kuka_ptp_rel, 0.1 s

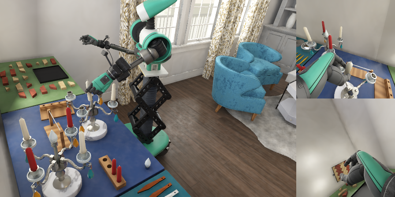R joints -16 29 15 125 16 -5 75, 497 -302 344, 81 57 -12, 53 -64 55, 14, tips 15 26 124, 15 68 126, 6 43 74, -10 40 66, -22 39 59. L joints 58 1 59 106 -6 -105 6, 479 512 344, 50 -48 -72, -61 -79 10, 7, tips 15 -31 124, 16 -60 125, 7 -45 63, -10 -43 56, -22 -42 51. Torso joints 339. Base. Camera 492 1474 891, -28 -80 -52, -96 28 9

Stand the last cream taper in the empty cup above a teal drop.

R: PTP_REL {A1 -0.04, A2 -0.10, A3 -0.08, A4 -0.02, A5 -0.08, A6 0.07, A7 -0.07}
R: GRIP(14.6)
L: PTP_REL {A1 -2.09, A2 -0.41, A3 -4.36, A4 -0.09, A5 1.47, A6 1.33, A7 4.31}
L: GRIP(0.0)
